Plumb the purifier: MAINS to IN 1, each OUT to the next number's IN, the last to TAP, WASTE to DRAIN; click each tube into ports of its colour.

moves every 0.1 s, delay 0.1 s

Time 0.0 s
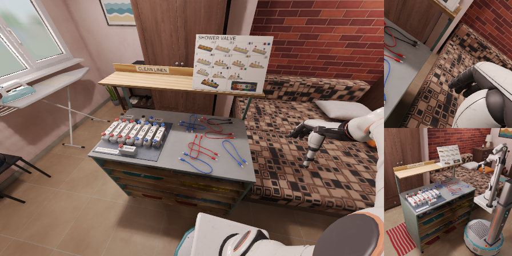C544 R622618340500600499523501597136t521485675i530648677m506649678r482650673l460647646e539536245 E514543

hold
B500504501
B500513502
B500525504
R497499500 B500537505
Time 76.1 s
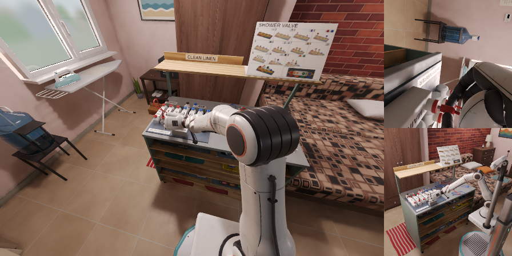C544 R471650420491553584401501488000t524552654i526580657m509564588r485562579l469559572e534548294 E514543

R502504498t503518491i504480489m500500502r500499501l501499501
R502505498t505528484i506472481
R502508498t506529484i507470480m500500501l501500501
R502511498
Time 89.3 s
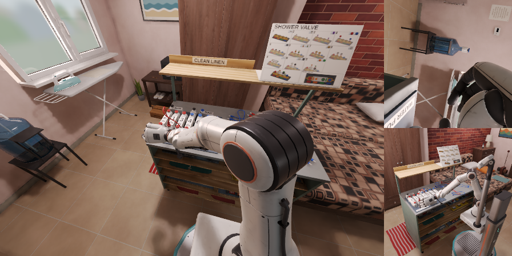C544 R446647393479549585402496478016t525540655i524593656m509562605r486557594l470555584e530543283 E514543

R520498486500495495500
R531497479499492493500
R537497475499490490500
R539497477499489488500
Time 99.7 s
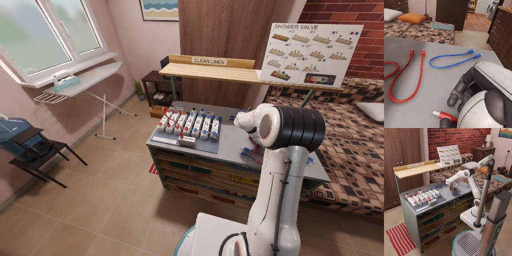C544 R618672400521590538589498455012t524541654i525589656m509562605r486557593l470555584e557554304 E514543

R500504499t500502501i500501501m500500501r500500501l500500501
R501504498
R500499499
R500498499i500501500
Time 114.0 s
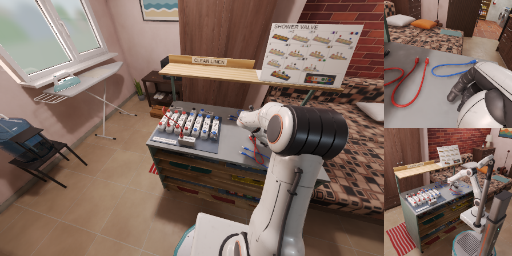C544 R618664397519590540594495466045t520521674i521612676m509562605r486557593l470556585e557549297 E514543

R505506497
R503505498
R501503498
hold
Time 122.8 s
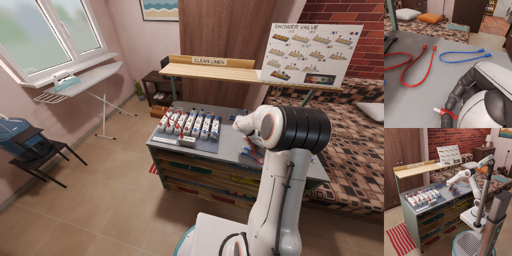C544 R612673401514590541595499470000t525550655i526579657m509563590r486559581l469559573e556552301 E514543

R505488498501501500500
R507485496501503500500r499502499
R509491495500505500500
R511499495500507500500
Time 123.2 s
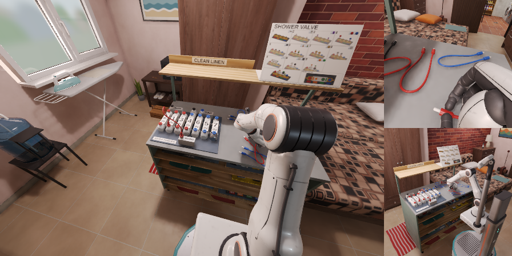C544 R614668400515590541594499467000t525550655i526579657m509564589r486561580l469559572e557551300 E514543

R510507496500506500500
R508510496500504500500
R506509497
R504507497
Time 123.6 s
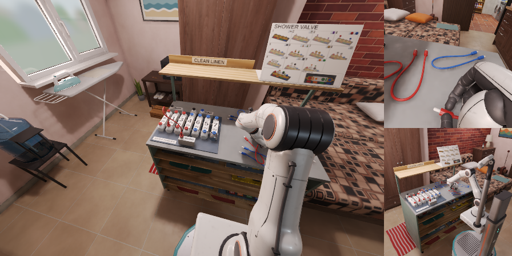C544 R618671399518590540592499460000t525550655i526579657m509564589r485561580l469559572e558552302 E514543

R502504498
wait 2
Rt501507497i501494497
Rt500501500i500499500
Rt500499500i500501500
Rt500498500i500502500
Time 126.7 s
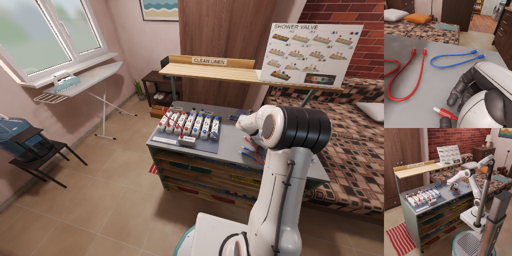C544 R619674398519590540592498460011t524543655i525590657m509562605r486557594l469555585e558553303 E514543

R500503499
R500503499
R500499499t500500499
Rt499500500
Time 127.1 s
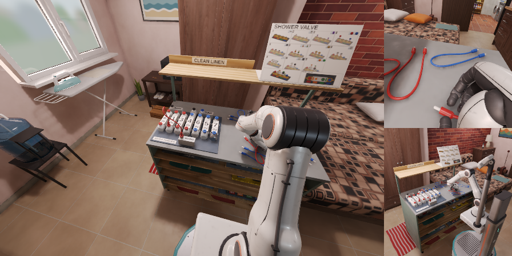C544 R619674398519590540592499460011t525544655i525590657m509562605r486557594l469555585e558554304 E514543

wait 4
Ri499499500
Rt500505500i500495500
hold
Ri501494500
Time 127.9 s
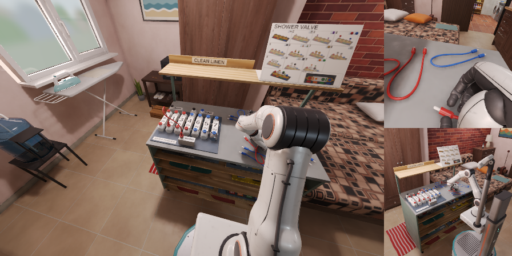C544 R619674398519590540592498460007t524546655i525588657m509562605r486557594l469555585e558554304 E514543

R500501499t500502500i500494500
Rt500502500i500494500
Rt500502500i500494499
R501502499t500498500i500499499
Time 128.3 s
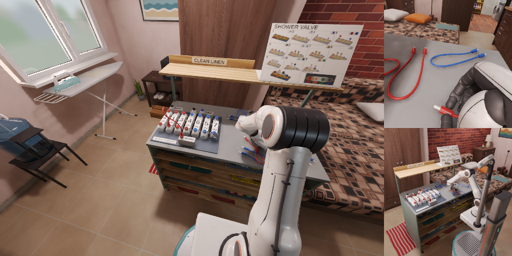C544 R619674398519590540592498460001t524549655i525582657m509562605r486557594l469555585e558554304 E514543

Rt501502498i501496497m500500499r500500498l501501499
R500503499t501507497i502493496m500500495r500500496l501501496
Rt501509496i502491495r500500496
Ri501492496m500500495r500500496l501501496
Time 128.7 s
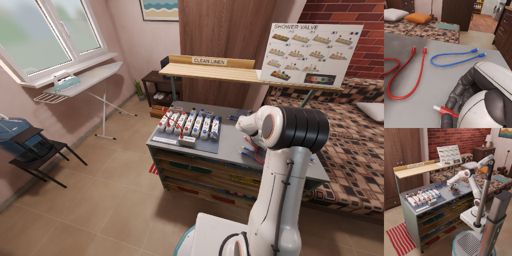C544 R619675398519590540592499460000t525550653i527580656m509562602r486558591l470556582e558554304 E514543

R501502499t500509497i501492496m500500496r500500496l501501496
R501503499i501492497m500500496r500500496
Rm500500496r500501496l500501497
Rm500500496r500501496l500501497
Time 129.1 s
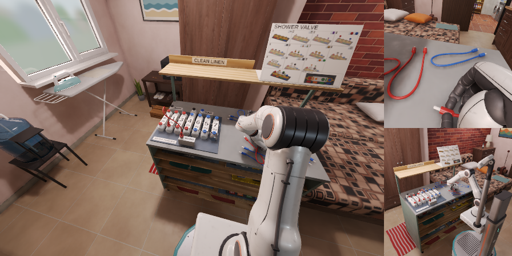C544 R619675399519590540592499460000t525550653i526579656m509562596r486558586l470557577e559554304 E514543

Rm500500496r500501496l500501497
Rm500500496r499501496l500501497
hold
Rm500502498r499502498l500501498
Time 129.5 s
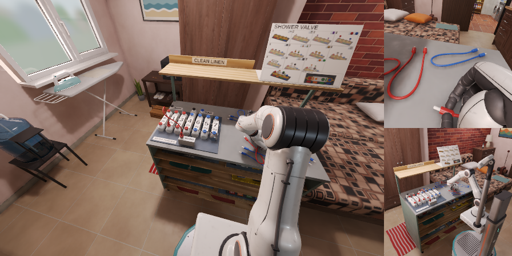C544 R619675399519590540592499460000t525550653i526579656m509562590r486559580l469559573e558554304 E514543

hold
R500499499500500500500
R500496498t502516494i503485492r500501500l501499501
R500491497t504523489i505478487
R500482496t503519491i504482489m500500499r500501499l500500499
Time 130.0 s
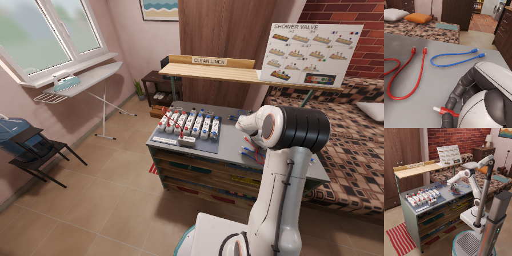C544 R619673398519590540592499460000t524551653i526579656m509564590r486560580l469559573e558553303 E514543

R499472496t502516493i503485492m500501497r500501497l500501498
R499463497t502511496i502489495
R499453498m500500499r500501499
R499448498t502512495i502488494m500500501
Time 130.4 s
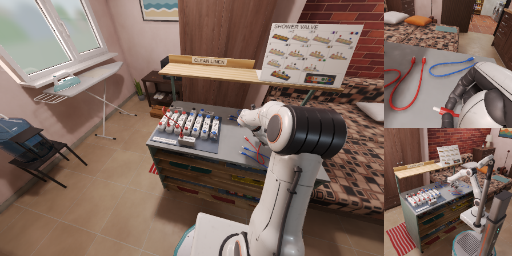C544 R619658397519590540592499460000t524551654i526579657m509565587r486561578l469560571e556548295 E514543

R500446499t503515493i503485492l501500501
R500447499t503518491i503483490m500500501r499500501
R501446499t504520490i504481488
R501445499t504523488i501478486
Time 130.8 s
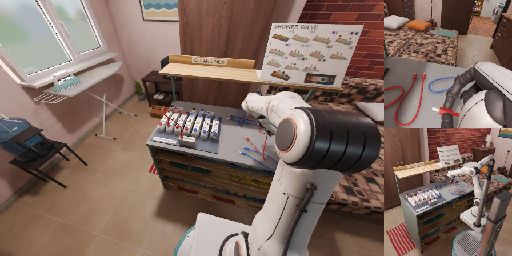C544 R619635397519590540592499460000t523551655i534577656m509564588r485561579l469560572e555543286 E514543

R501444500t506526485i497479486
R500447499i502477485
R500446499t506525486
R500448499i505477485
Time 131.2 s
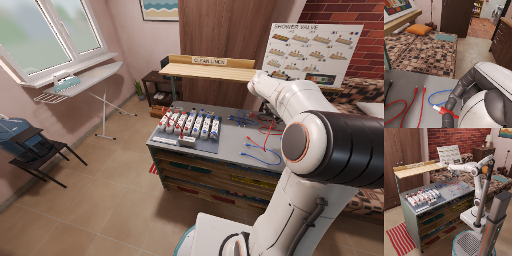C544 R619612397519590540592499460000t523552654i527578657m509564588r485561579l469560572e553541280 E514543

R501452500
R501460500
R500467499
R500479499
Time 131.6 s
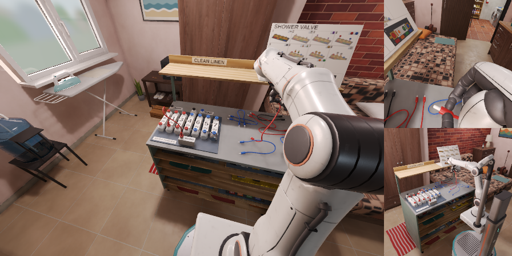C544 R619594397519590540591498460000t524552654i526578657m509564588r485561579l469560572e553540279 E514543

hold
hold
hold
hold
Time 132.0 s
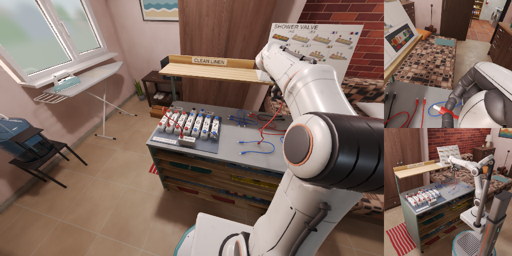C544 R619592397519590540591498460000t524552654i526578657m509564588r485561579l469560572e553540280 E514543

hold
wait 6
R495490496
R489481494
R486475492
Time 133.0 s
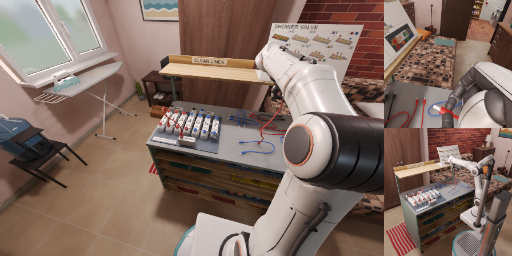C544 R617589397519590540591498460000t524552654i526578657m509564588r485561579l469560572e552540278 E514543

R487477492
R487478493
R487478494t507525485i505478485
R487478493
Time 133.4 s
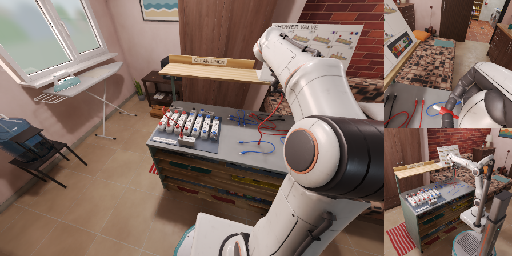C544 R612580394519590540591498460000t524552654i526578657m509564588r485561579l469560572e551539276 E514543

R488480494
R493487495
hold
R500500499t506524487i505479487
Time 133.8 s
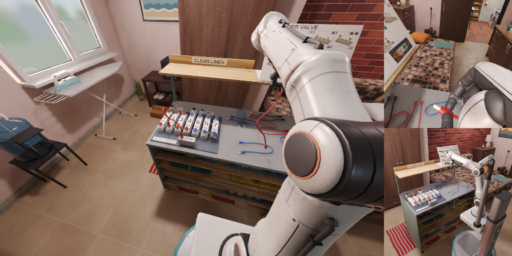C544 R608573392520590540591498459000t524551654i526578657m509564588r485561579l469560572e550539275 E514543

Rt505520490i504483490m500500499r500501498l500500499
Rt505516492i503487492m500501498r500501497l500501498
Rt504512494i502491495r500501498
Rm501500500l501500500
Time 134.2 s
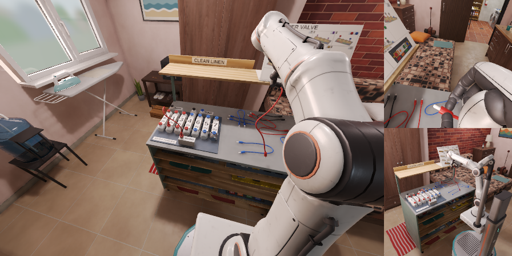C544 R607573392519590540591498459000t525551654i526578657m509565587r485562578l468560571e550539275 E514543

Rm500499501r500500501l501499501
hold
hold
hold
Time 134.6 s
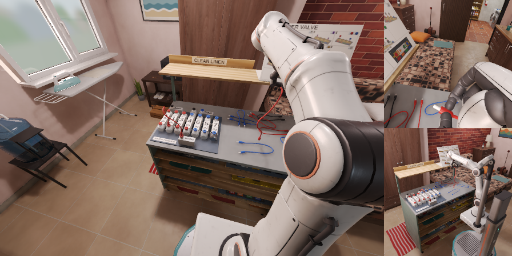C544 R607573392519590540591498460000t527551654i526579657m509564587r486562578l468560571e550539275 E514543

hold
hold
hold
hold
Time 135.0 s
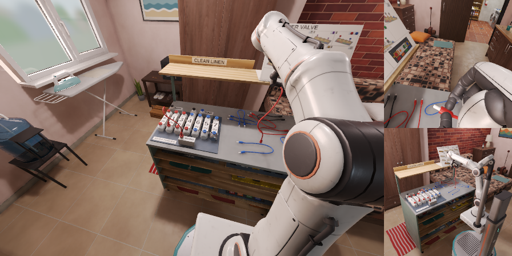C544 R607573392519590540591498460000t527551654i526579657m509564587r486562578l468560571e550539275 E514543

hold
hold
hold
hold
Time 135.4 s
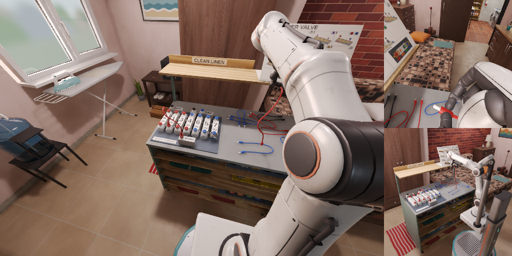C544 R607573392519590540591498460000t527551654i526579657m509564587r486562578l468560571e550539275 E514543

hold
hold
hold
hold
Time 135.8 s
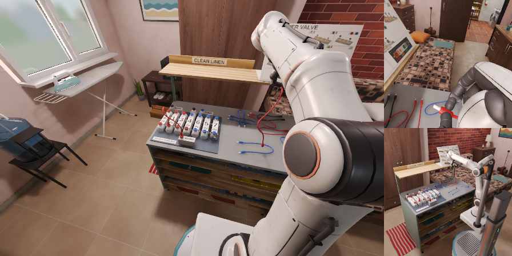C544 R607573392519590540591498460000t527551654i526579657m509564587r486562578l468560571e550539275 E514543

hold
hold
hold
hold
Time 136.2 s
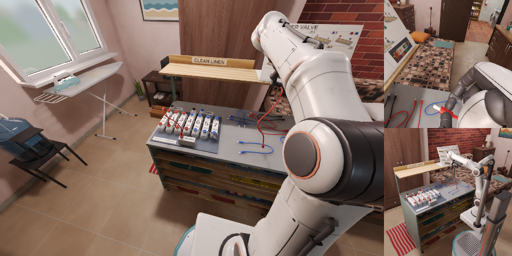C544 R607573392519590540591498460000t527551654i526579657m509564587r486562578l468560571e550539275 E514543

hold
Rt500512494m500500501r500500501l501500501
R499500498500500501500
R494502494499501502500
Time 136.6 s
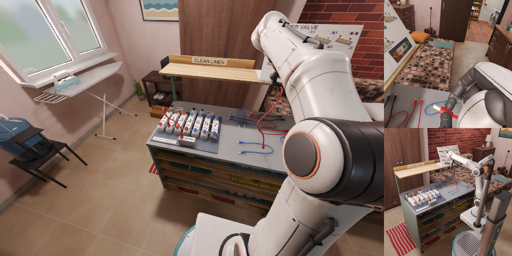C544 R607573392519590540591498460000t527551654i526579657m509564588r486562579l468560571e550539275 E514543

R487504489498503504500
R478508484498505505500
R471511480498506505500t501513494i502488494
R463514474497505505500t501516492i502486492
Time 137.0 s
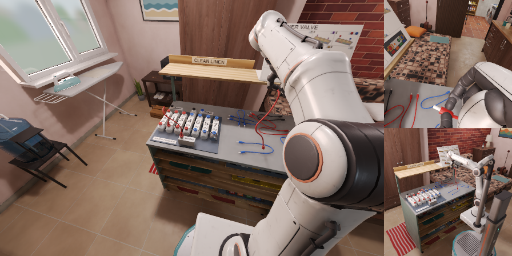C544 R600576387516591537589503455000t526551654i526579657m509564588r486562579l469560572e549538272 E514543

R457517470497505506500t502518490i503483490
R455518468497505506500t502521489i504481489
R455519469496506507500t503523487i504479486
R455519470495508509500t503525486i502476484
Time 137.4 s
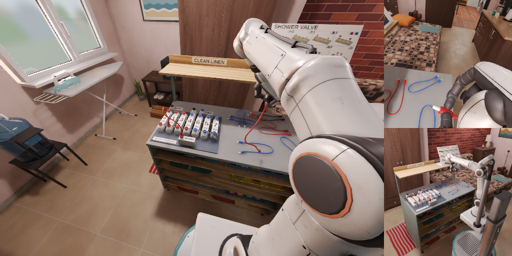C544 R585583377513593534586507449000t526552654i529579657m509564588r486562579l469560572e547537265 E514543

R456518472494510512500i504476484
R457518473494512513500
R457519475493513514500
R456519476493513515500
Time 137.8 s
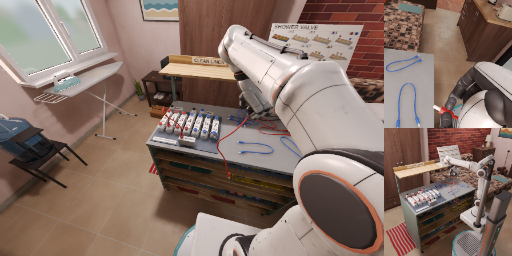C544 R563592363502596526574516434000t526552654i526579657m509564588r486562579l469560572e546536262 E514543

R455520478493513515500
R455522480493513514500
R457526483493513514500
R460531487493512515500
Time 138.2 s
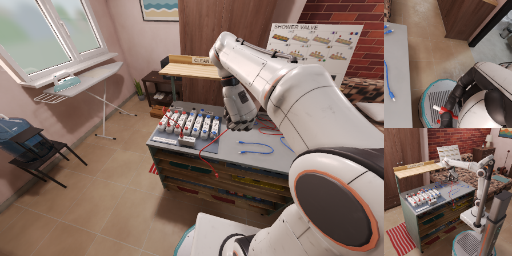C544 R545600355490598520558522421000t526552654i527579657m509564588r486562579l469560572e545536263 E514543

R464536489493512515500
R468541491494513515500
R471543493494514515500
R474545496494514516500
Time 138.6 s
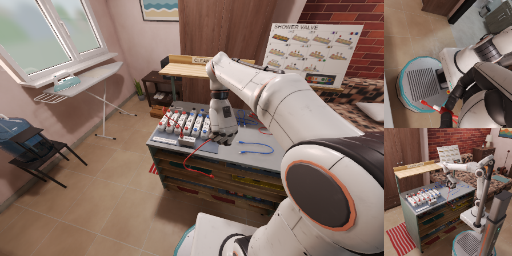C544 R526618349472595514534523409000t526552654i527579657m509564588r486562579l469560572e545537268 E514543

R476546500494514516500
R479545507495514516500
R481542516495515516500
R487531531495515516500
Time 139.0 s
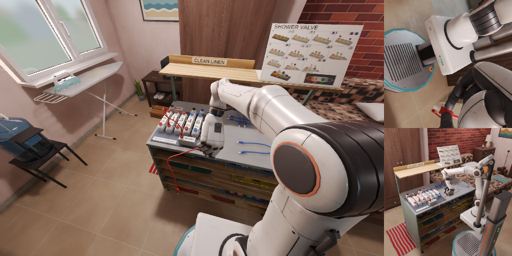C544 R516635350458590513513520403000t526552654i527579657m509564588r486562579l469560572e545539275 E514543

R494519543495515516500
R501509551495514516500
R506502554496514515500
R508499555496514514500
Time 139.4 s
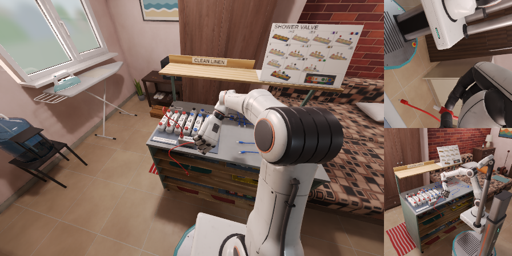C544 R511644369441579515486509401000t526552654i527579657m509564588r486562579l469560572e549550299 E514543

R508499555497514513500
R508499554498513512500
R506499555498512512500
R500500556500511511500
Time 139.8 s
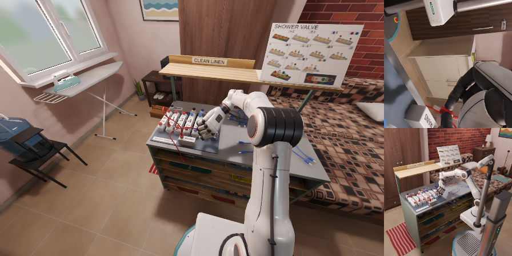C544 R513644393431569522467497406000t526552654i527579657m509564588r486562579l469560572e555565317 E514543

R491501553501510509500
R475500545503509507500
R461500535503508505500
R451499523503505503500
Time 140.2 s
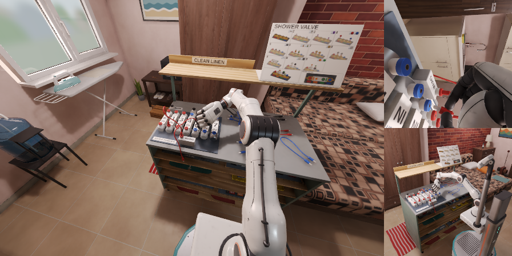C544 R508644413427562528458492410000t526552654i527579657m509564588r486562579l469560572e555578326 E514543

R448500513
R451501500502500500500
R458501491501498499500
R467500489500497498500
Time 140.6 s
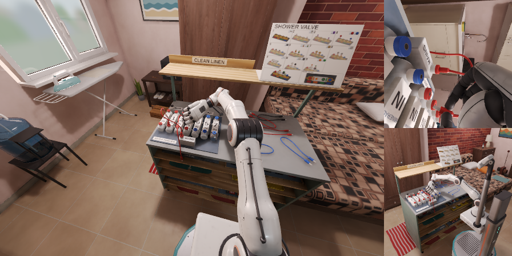C544 R484645418427561531456492410000t526552654i527579657m509564588r486562579l469560572e545582329 E514543

R475500492500497498500
R481500498499498498500
R486499501499498499500
R492499501t502523487i504478486
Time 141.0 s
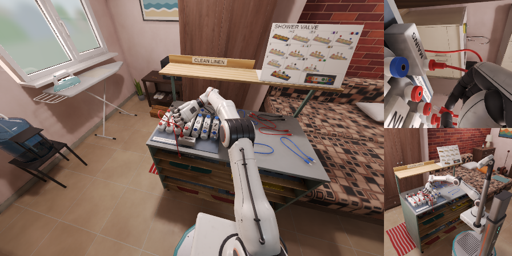C544 R474646416428564527460493409000t526552654i527579657m509564588r486562579l469560572e540585330 E514543

Rt501519489i503482489r500500499
Rt501518490i503483490
Rt501514493i502487493m500501499r499501498l500500499
R501499498501500500500t500511494i501489494m500500499
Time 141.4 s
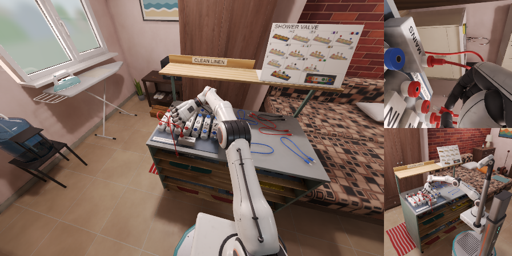C544 R472646417428564526460493409000t525552654i526579657m509564588r486562579l469560572e539585330 E514543

R501501498505500498500t501511494r500500499
R501503497508500496500m500499501l501500501
R501504497506500497500t501513493i502488493r500500501
R502504498t502516492i503486492
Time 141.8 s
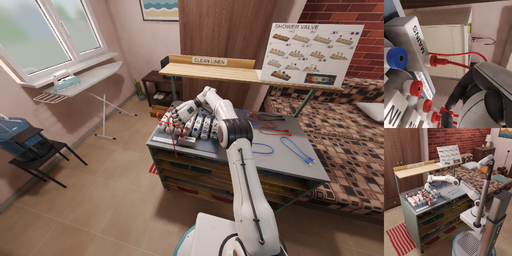C544 R472647416430564531460501408000t525551654i526579657m509564588r486562578l468560571e539580327 E514543

R502504499t502518490i503483490
R502503499t502514493i503487493m500501499r500500499
R502502499t501511494i498489493
R502501499t504512494
